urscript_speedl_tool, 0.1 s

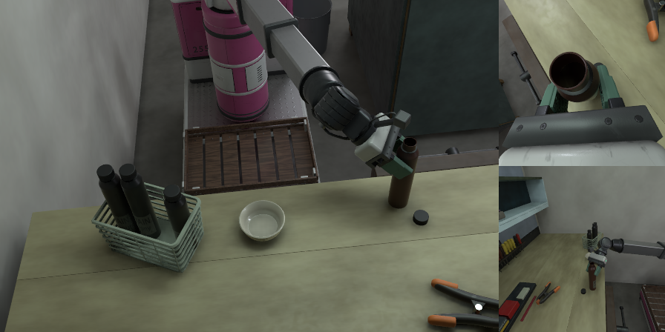R 247 878 738, 74 59 -32, -39 0 -92, 43. Camera 1015, -6 76 65, 100 8 0

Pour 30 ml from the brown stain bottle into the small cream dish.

speedl(in_tool([0.030, 0.023, -0.078, -0.05, -0.18, 0.08]), a=5)
rq_move(166)
